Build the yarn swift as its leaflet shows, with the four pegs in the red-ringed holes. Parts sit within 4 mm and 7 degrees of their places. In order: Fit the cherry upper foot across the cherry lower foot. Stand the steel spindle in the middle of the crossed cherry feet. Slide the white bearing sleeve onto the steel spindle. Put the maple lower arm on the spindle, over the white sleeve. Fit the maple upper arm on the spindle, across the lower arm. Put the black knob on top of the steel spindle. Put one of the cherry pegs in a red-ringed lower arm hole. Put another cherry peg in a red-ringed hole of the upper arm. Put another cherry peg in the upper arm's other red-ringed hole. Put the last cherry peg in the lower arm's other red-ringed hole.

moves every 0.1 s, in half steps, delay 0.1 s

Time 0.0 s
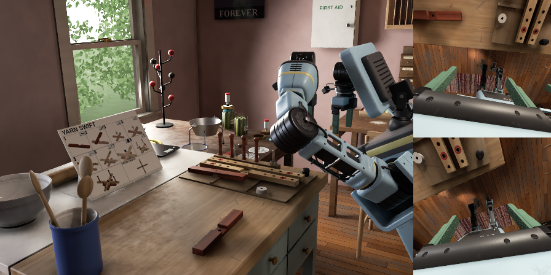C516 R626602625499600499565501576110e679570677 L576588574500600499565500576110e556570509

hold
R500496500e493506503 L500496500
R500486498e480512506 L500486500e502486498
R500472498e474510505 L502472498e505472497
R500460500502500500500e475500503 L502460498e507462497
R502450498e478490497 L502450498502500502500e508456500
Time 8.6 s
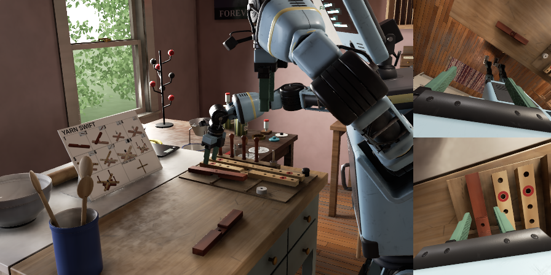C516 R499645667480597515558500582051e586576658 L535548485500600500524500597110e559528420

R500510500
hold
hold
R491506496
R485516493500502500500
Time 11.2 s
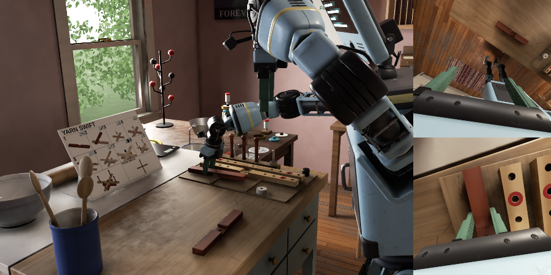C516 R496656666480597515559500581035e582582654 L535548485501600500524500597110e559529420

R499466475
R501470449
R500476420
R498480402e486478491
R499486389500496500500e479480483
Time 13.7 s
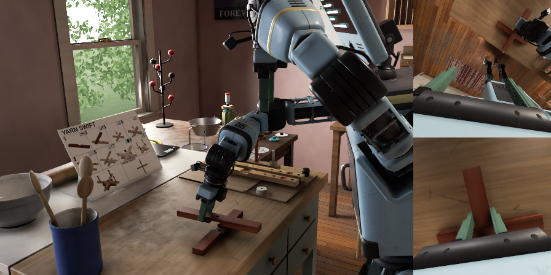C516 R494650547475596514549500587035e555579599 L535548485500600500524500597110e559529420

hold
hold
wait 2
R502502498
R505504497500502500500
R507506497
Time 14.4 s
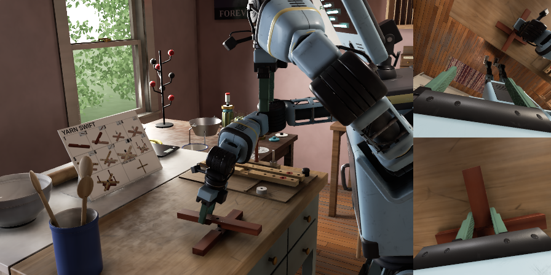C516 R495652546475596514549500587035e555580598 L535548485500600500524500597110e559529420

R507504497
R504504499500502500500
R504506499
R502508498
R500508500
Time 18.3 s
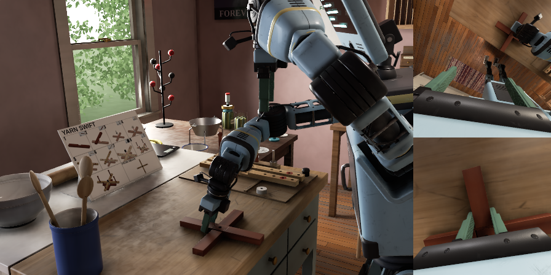C516 R496659546475596515549500587035e556584597 L535548485500600500524500597110e559529420

R500506500
R500508500
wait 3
R500506498
R498506500
R500506502
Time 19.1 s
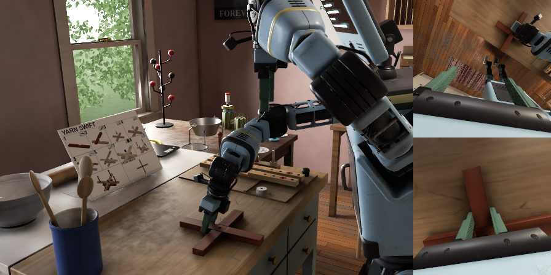C516 R496659546474596515549500587035e556584596 L535549485501600500524500597110e559529420

hold
R502506500
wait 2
R502504498
R502506498
R503506496
R501506496
R499506496
hold
R498506498
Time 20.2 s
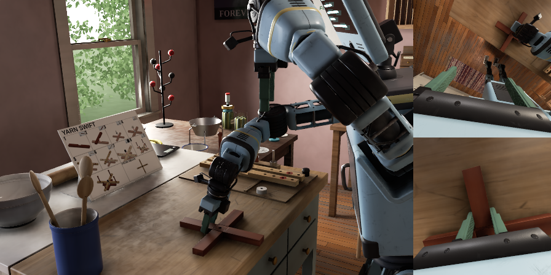C516 R496659546474596515550500587035e556584596 L535548485500600500524500597110e559529420

R496506499
hold
hold
R497506504
R499506504
R501506504
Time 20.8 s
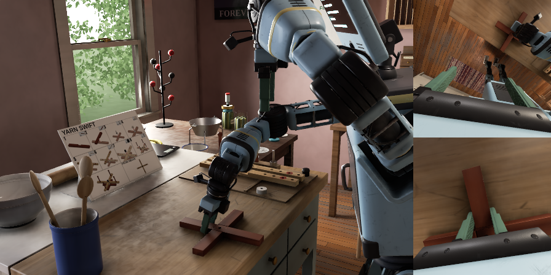C516 R496659546474596514549500587035e556584596 L535548485500600500524500597110e559529420

R501506506
R503506507
R505506507
R507508506
hold
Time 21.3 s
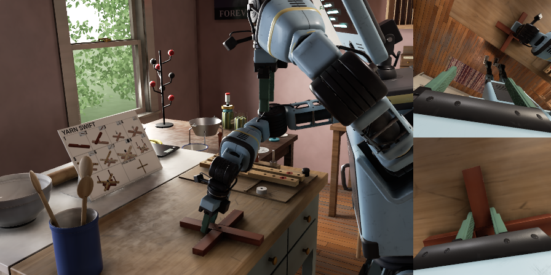C516 R496659546474596514549500587035e556584597 L535548485500600500524500597110e559529420

R504508501
R504508499
R505508497
R505506495
R504508493
R502506490
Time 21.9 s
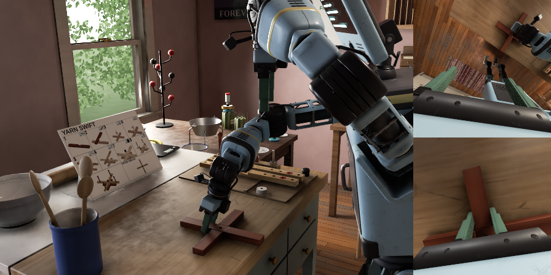C516 R496659546474595515550500587035e556584597 L535548485501600500524500597110e559529420

R500506490
R498506489
R498506491
R496506497
R496506501
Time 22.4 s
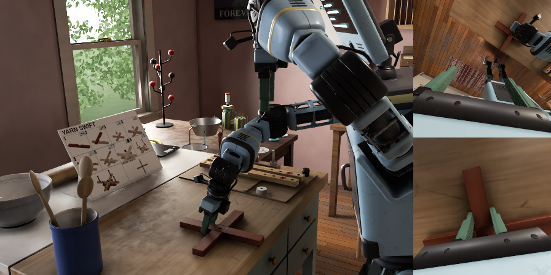C516 R496659545475596515550500587035e556584595 L535548485500600500524500597110e559529420

R495506503
R495506505
R494506509
R496506511
R499508512
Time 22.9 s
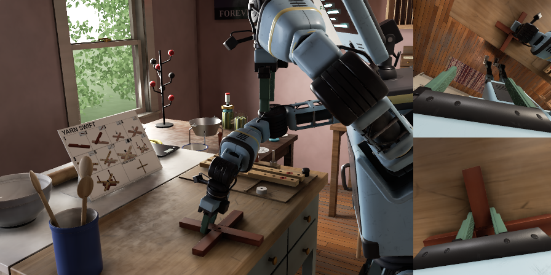C516 R496659546474596514549500587035e556584596 L535548485500600500524500597110e559529420

R501508513
R504506511
R507508508
R507508506
hold
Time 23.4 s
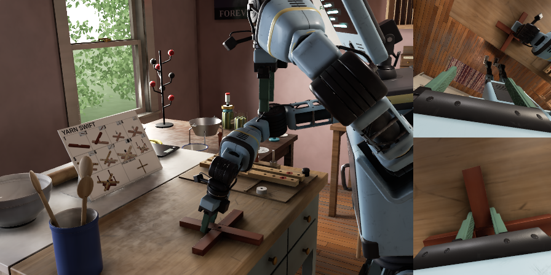C516 R496659547474596514550501587035e556584597 L535548485500600500524500597110e559529420

R506506499
R507508497
R505508495
R504508493
R504506493
R506506491500502498500
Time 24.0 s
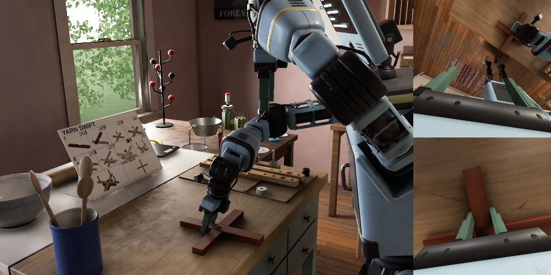C516 R496659547474595515550500587035e556584597 L535548485500600500524500597110e559529420

R504506491498504498500
R502508490498500500500
R499506494498494500500
R501506496500492498500
R500506498500496498500
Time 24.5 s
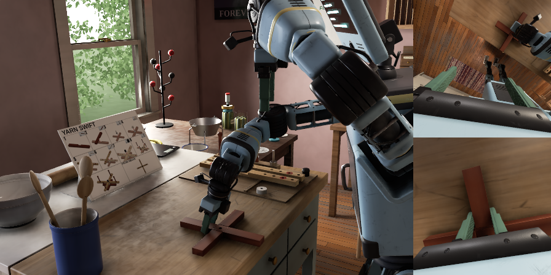C516 R496659546474596514549500587035e556584596 L535548485500600500524500597110e559529420

R500506500500500498500
R500506502
hold
R499508504500504500500
R499508506
R499506506
R499506506500502498500
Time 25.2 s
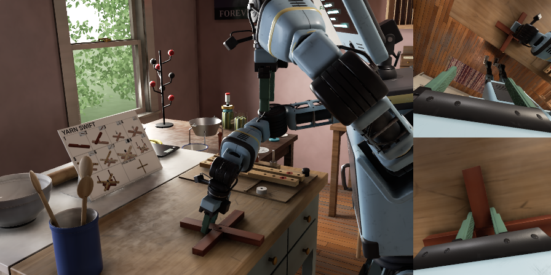C516 R496659546474596514549501587035e556584597 L535548485500600500524500597110e559529420

R499508506
R498508508
R498506508500498498500
R497508505500496498500
hold
R497508505500502500500
hold
R495506503500506498500
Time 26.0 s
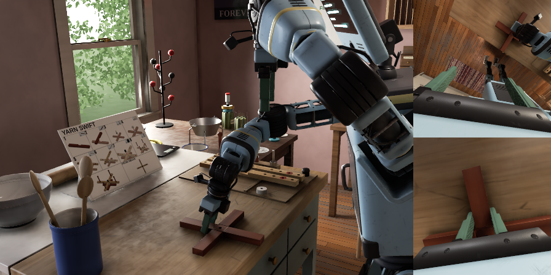C516 R496659546474596514548501587035e556584597 L535548485500600500524500597110e559529420

hold
R497508505500504500500
hold
R499506504
R501506504
R503506507
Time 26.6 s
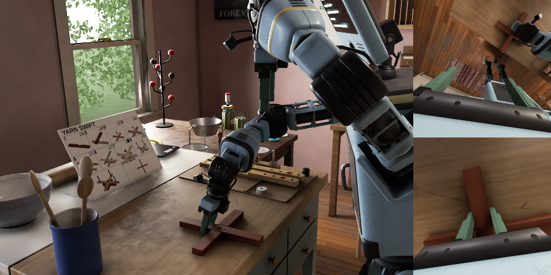C516 R496659546475596514550501586035e556584597 L535548485500600500524500597110e559529420

R503508505
hold
R505508503502498498500
R508508502502494498500
R506508499500494500500
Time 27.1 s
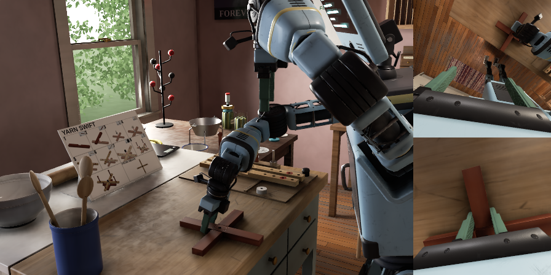C516 R496659546475596514550500586035e556584597 L535548485500600500524500597110e559529420

R505508497
R505508495500498498500
hold
R504506493
R504506491
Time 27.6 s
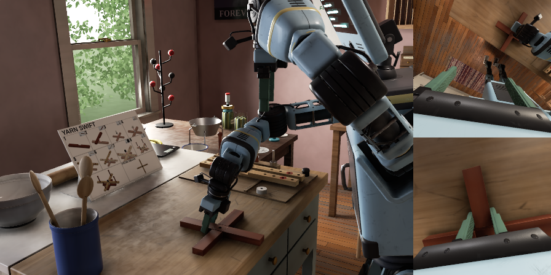C516 R496659546474596514549500587035e556584597 L535548485500600500524500597110e559529420

R502506490500502498500
R500506492500506498500
R499506496
R498506500498496500500
R498506502498492500500
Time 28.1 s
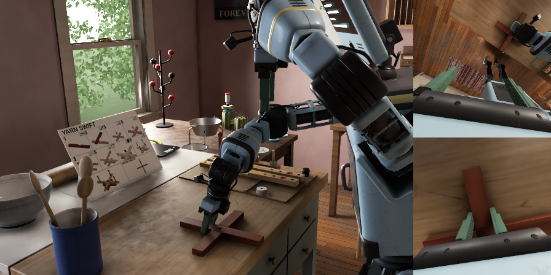C516 R496659545474596515550500587035e556584596 L535548485500600500524500597110e559529420

R497506505
R496506507500500498500
R498506510
R500508510
R499508512500506500500
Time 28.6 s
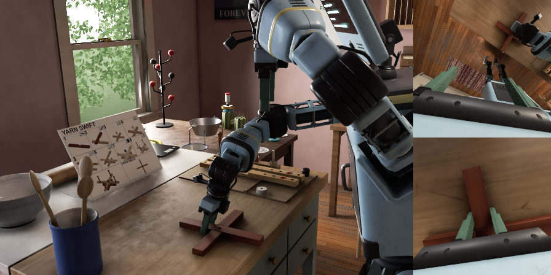C516 R496659546474596514549501587035e556584596 L535548485500600500524500597110e559529420

R501508513
R504508509500500498500
R505508507502494498500
R505508503
R506506501
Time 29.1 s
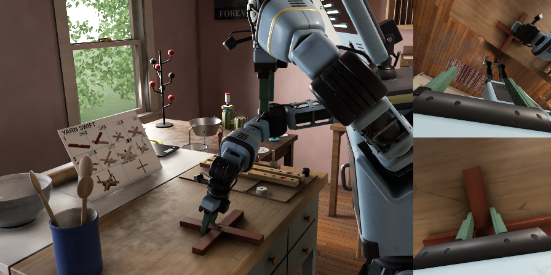C516 R496659547474596514549501587035e556584598 L535548485500600500524500597110e559529420

R506506499500500498500
R507508497
R508508493
R508508491500504498500
R508508489
R506506489500500498500
R502506490500494498500
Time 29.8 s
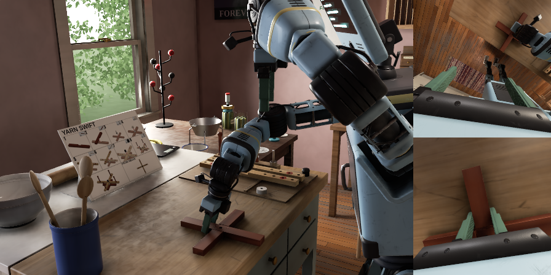C516 R497659546474595515551500586035e556584597 L535548485500600500524500597110e559529420

R498506491498492498500
R497506493498498498500
R498506498498506498500
R496506501
R495508505
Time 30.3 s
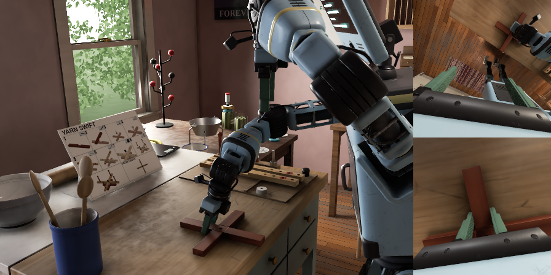C516 R496659545474596514550500587035e556584596 L535548485500600500524500597110e559529420

R496506507500498500500
R496506509500494500500
R496508509
R498508510
R500506510502502498500
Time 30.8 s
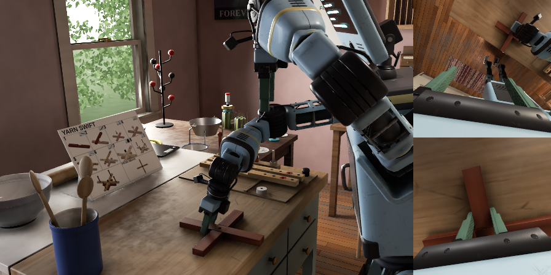C516 R496659546474596513548501588035e556584597 L535548485500600500524500597110e559529420

hold
R500508508502504500500
R500508510502506500500
R500508508
R501508506
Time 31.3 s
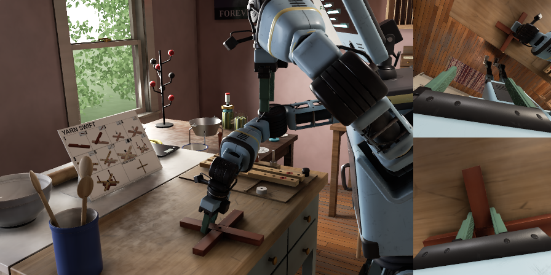C516 R496659546474596514550501587035e556584597 L535548485500600500524500597110e559529420

hold
R501506504
hold
R502508502
hold
R502506500
R500506500
hold
R500508498
hold
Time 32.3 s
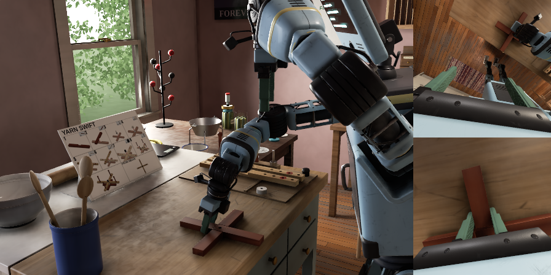C516 R496659546475596514550500587035e556584597 L535548485500600500524500597110e559529420

R500506498
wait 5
R502506498
R503506496
hold
R505508495
hold
R504506493
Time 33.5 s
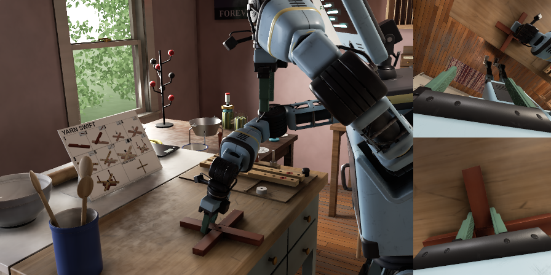C516 R496659546474595515550500586035e556584596 L535548485500600500524500597110e559529420

R504506493500500498500
hold
R502506492498496498500
R500506492498492498500
R499506496
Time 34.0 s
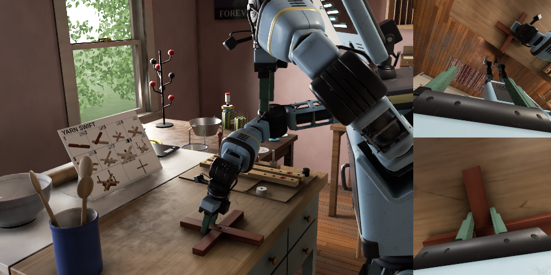C516 R496659546474596515549500587035e556584596 L535548485500600500524500597110e559529420

R498506498500502500500
R500508502500506500500
R499506504
R498506508500504498500
R500506510500504498500
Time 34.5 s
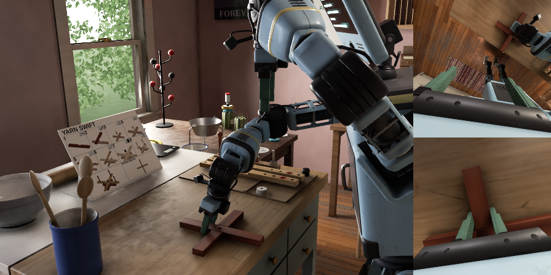C516 R496660545474596514549501587035e556584596 L535548485500600500524500597110e559529420

hold
R502508511
hold
hold
hold
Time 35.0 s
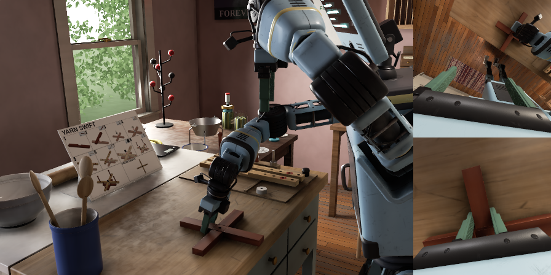C516 R496660546474596514551501586035e556584597 L535548485500600500524500597110e559529420

R499502504500498498500
R501504504502498498516
R501504504
hold
hold
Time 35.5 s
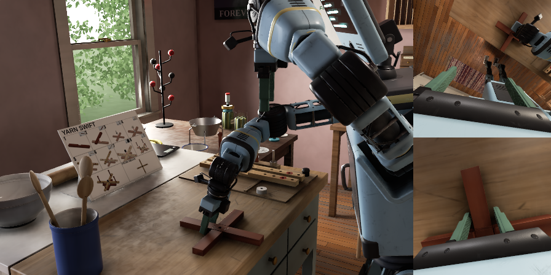C516 R496660547475596515550500587051e556584597 L535548485500600500524500597110e559529420

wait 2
R500496500
R500490500
R498478500
R502470502
R510462521
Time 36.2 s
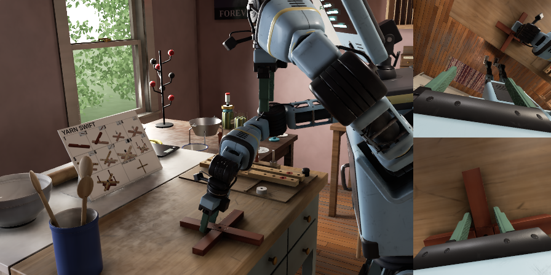C516 R496656547475596515550500587051e555582598 L535548485500600500524500597110e559529420

R522458541
R535460567
R545468587498504498500
R551474597499506496500
R553476597497508495500
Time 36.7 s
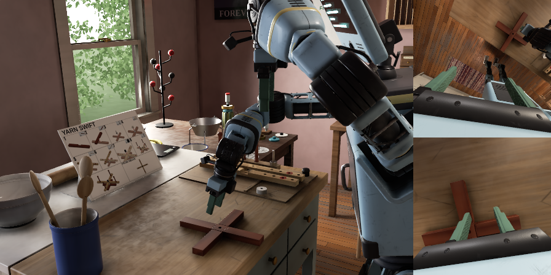C516 R503647560475596515551500586051e558575615 L535548485500600500524500597110e559529420

R553478597497512493500
R553480599497514493500
R553480599495516493500
R553480597496516491500
R553478597496516491500
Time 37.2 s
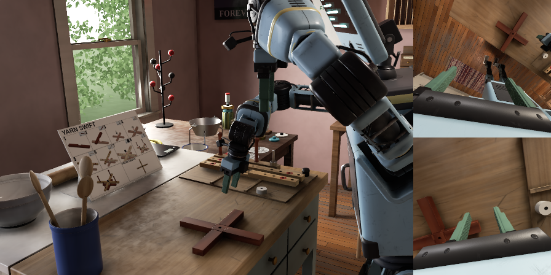C516 R518640589482597514561500579051e573569646 L535548485500600500524500597110e559529420

R555478597495516493500
R553478597495518493500
R554478595493518492503e582488564
R554480595493516492500e586488559
R553478597495516493500
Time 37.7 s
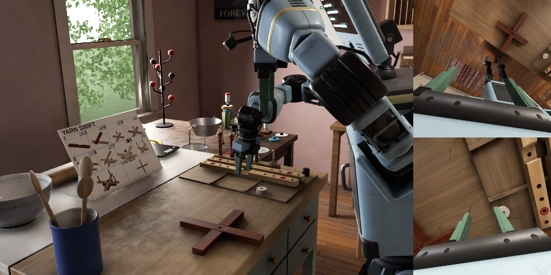C516 R533634615490599511572500569054e595566665 L535548485500600500524500597110e559529420

R554480595495516493500
R552476595495516495500
R552478595493516494500
R551478597493516494500
R551478597495516495500
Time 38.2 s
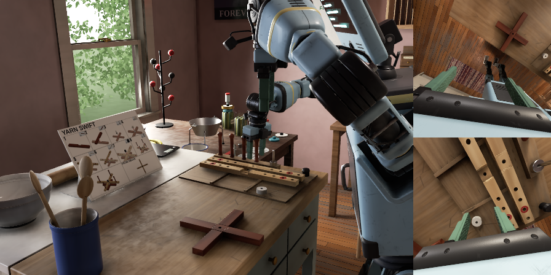C516 R546629639496600506581500559054e615566674 L535548485500600500524500597110e559529420

R552480595495516495500
R550480594495512495500
R550486594496510497500
R545508587498508498500
R538536573498504498500
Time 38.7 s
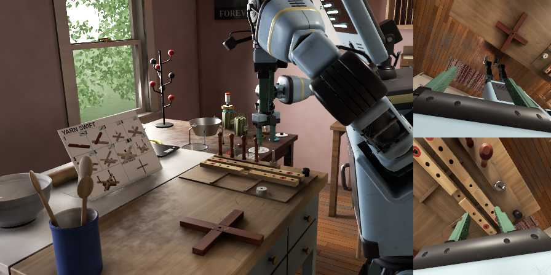C516 R561623667500600501588500548054e639570677 L535548485500600500524500597110e559529420

R528562553
R518576532500502500500
R509572516
R505558507
R502538502
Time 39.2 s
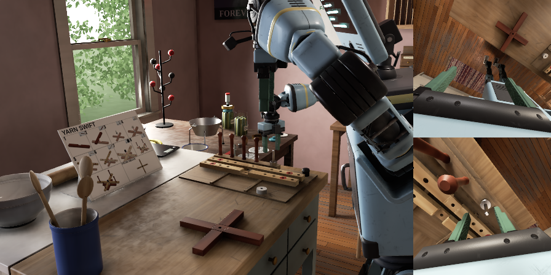C516 R566640678501600500589499546054e643573677 L535548485500600500524500597110e559529420

R502524500
R500512500
hold
hold
hold
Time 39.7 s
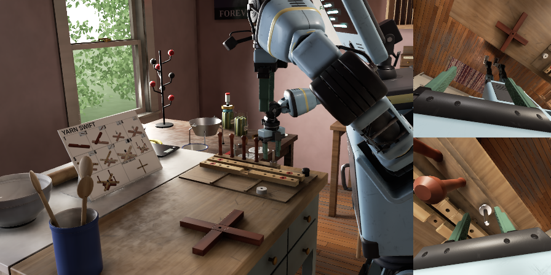C516 R567645678500600501589499546054e642574677 L535548485500600500524500597110e559529420

R506506501
R512512502
R512522502
R506526501
R502528500
R500524498
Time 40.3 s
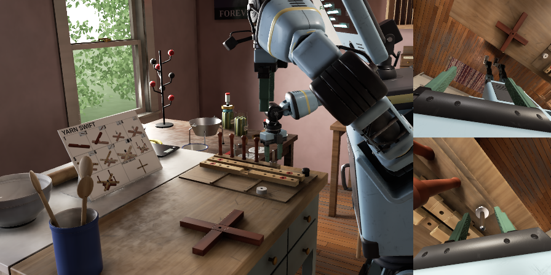C516 R569650678500600501589500546054e643575677 L535548485500600500524500597110e559529420

R500516498
R500508500
R502504500
hold
hold
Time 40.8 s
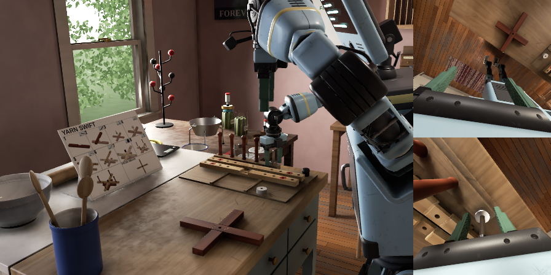C516 R569653678500600501589499546054e643575677 L535548485500600500524500597110e559529420

R500500500500500500460
R500500500500500500460
R500500500500500500460
R500500500500500500461
hold
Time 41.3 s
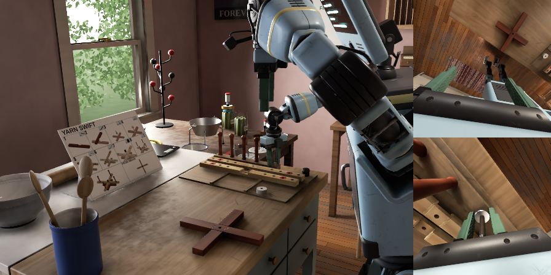C516 R569653678500600501589499546031e643575677 L535548485500600500524500597110e559529420

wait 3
R500492500
R500480500
R498468500
R496458497
R491448484
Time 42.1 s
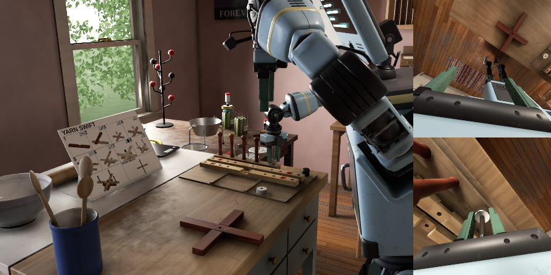C516 R569649678500600501589499546031e644575677 L535548485500600500524500597110e559529420

R483446464e487486501
R470454437e469482502
R460464416
R455478403
R454486398
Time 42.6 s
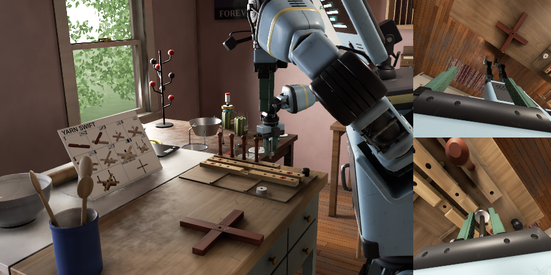C516 R562636663500600501589499546031e635571677 L535549485501600500524500597110e559529420

R454494398
R454498400
R454502400
R454502398e411488475
R454504398e409488466
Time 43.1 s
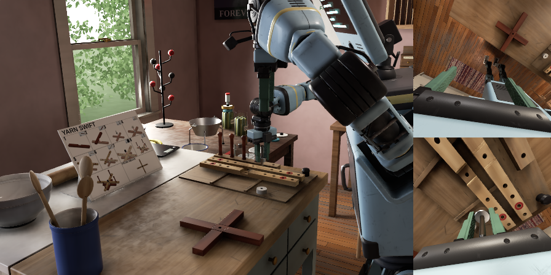C516 R550636638501600501589499546031e617569675 L535548485500600500524500597110e559529420

R454504400e408492460
R454504400e409496454
R456506401e411500448
R454502400e414500441
R454504400e418502436
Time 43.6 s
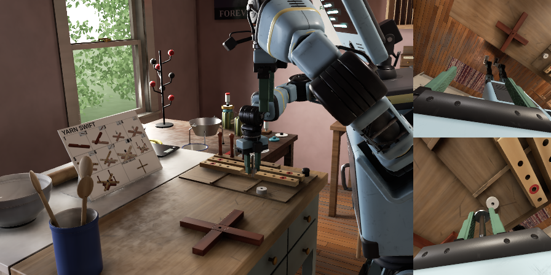C516 R537637608501600500589499546031e588567660 L535548485500600500524500597110e559529420

R454504400e421502428
R454506398
R454504398
R454506400
R454506400
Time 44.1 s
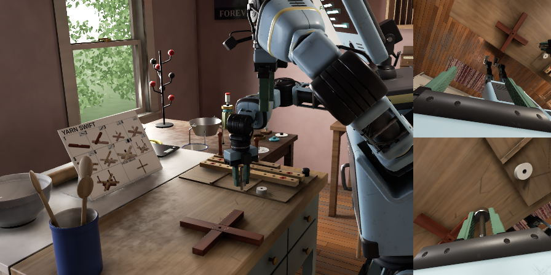C516 R525638583501600500589499546031e571568644 L535548485500600500524500597110e559529420

R454508400502500502500
R454510400
R453512402
R458516409
R462518420
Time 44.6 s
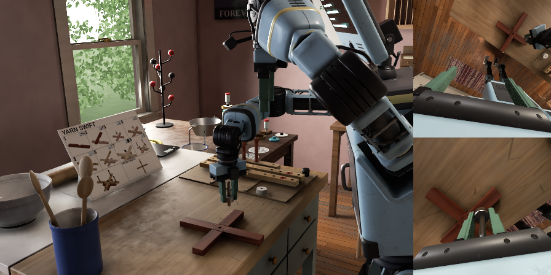C516 R512641554501600501589499546031e557574612 L535548485500600500524500597110e559529420

R470522437
R477522454
R487522475
R494516491
R496508499
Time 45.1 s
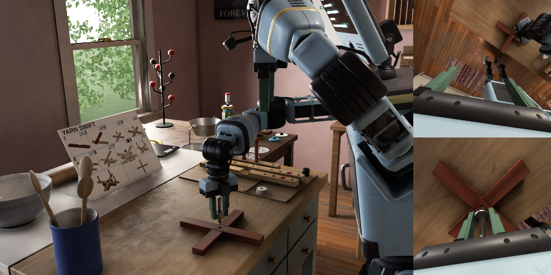C516 R506647541501600501589499546031e555578598 L535548485500600500524500597110e559529420

R500502500
hold
hold
hold
R500502502
R502506502
